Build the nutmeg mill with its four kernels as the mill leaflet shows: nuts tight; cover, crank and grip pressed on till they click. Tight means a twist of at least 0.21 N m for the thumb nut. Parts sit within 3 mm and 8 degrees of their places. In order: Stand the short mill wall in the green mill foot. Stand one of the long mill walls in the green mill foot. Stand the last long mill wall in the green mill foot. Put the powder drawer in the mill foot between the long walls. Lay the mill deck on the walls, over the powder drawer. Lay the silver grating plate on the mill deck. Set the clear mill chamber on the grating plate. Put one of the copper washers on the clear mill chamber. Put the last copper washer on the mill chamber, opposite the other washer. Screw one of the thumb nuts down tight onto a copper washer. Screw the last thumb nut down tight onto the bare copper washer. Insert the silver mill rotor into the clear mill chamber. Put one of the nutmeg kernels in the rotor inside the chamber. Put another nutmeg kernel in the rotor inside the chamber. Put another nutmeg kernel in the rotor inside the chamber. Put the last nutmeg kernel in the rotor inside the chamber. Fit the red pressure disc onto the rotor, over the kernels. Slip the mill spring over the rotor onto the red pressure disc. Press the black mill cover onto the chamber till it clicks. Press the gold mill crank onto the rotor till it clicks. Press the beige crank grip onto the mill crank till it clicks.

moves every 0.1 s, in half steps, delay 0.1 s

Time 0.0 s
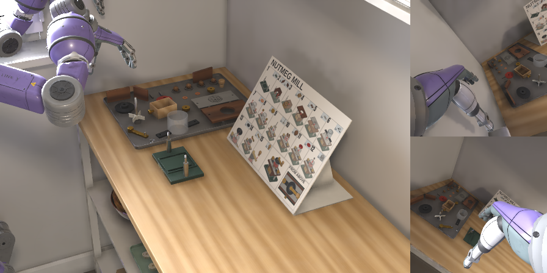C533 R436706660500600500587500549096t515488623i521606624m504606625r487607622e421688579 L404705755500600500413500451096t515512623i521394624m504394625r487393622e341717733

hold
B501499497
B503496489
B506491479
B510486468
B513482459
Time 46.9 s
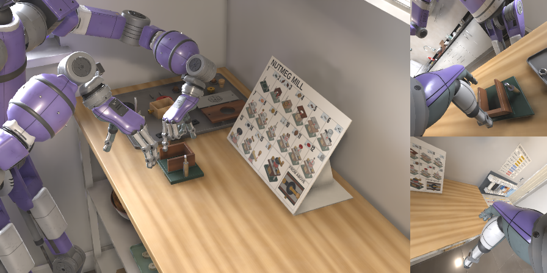C533 R461706552500600500593500464096t515488623i521606624m504606625r487607622e388688512 L483761649512598484577501564063t515507624i515401626m506457574r490460566e447702719

Le490526492
Le485540489
Le484544485
Le483548481
Le482548476
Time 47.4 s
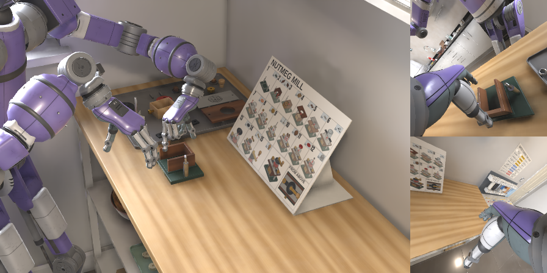C533 R461706552500600500593500464096t515488623i521606624m504606625r487607622e388689512 L483761649512598483577502564063t515507624i515401626m506457574r490460566e443712716

Le481550472
Le482548467
Le482548461
Le483546457
Le486538460
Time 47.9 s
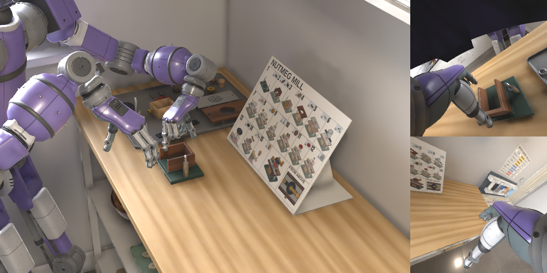C533 R461706552500600500593500464096t515488623i521606624m504606625r487607622e388688512 L483761649512598483577502564063t515507624i515401626m506457574r490460566e438725706

L500500500
hold
hold
L500500500
hold
L497496513500486502500e489496521
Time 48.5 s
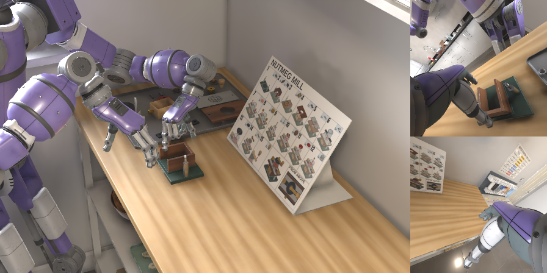C533 R461706552500600500593500464096t515488623i521606624m504606625r487607622e388688512 L483761649512598484577501564063t515507624i515401626m506457574r490460566e437727704

L493490537501460504500e464492556
L489486554501440504500e443492571
L485486557501434504500
L488488552501436506500
L491490547501436506500
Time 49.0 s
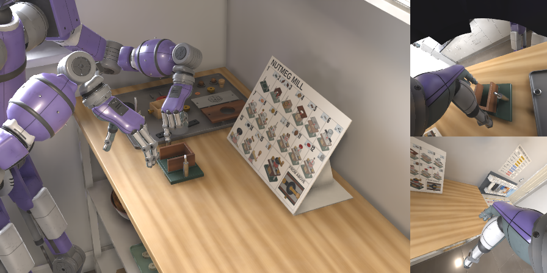C533 R461706552500600500593500464096t515488623i521606624m504606625r487607622e388688512 L481758662514599492536502593063t515507624i515401626m506457574r490460566e423726719

L492490543501436504500
L492492543501436504500e433510520
L490494544501436506500e434514510
L490496544501436506500e435514505
L491498547501434504500e436514501
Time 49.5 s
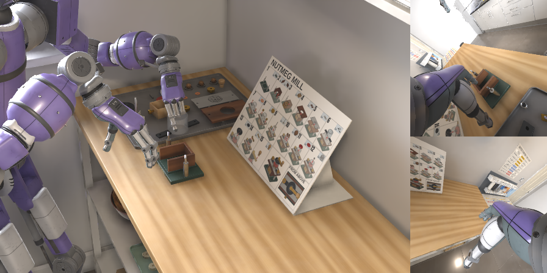C533 R461706552500600500593500464096t515488623i521606624m504606625r487607622e388688512 L478756673512599500482502598063t515507624i515401626m506457574r490460566e408727725

L491500549501434504500e439516494
L490500552499436504500e441518488
L490500554499436502500e441520479
L489502556496436501500
L489504558496436501500
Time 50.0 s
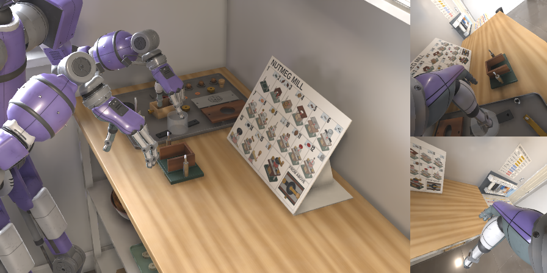C533 R461706552500600500593500464096t515488623i521606624m504606625r487607622e388688512 L475756689507600505424502565063t515507624i515401626m506457574r490460566e388733721

L488506559497436503500
L488506561497434503500
L487508565496436501500
L489510564498438500500
L488510569497434503500e487524456
